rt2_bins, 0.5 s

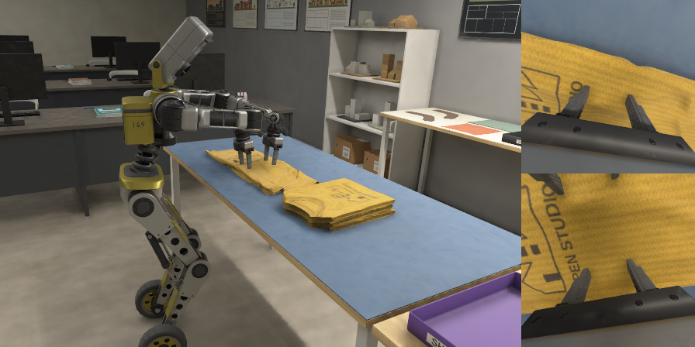R 407 88 30, 12 2 -99, 23 -97 0, 65. L 538 119 30, -12 -3 -99, 23 -97 0, 65. Base. Camera -118 -1776 646, 29 90 -32, 95 -30 3

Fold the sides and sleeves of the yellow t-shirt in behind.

0 128 129 116 128 128 128 105 128 128 117 128 128 128 104 128 128 128
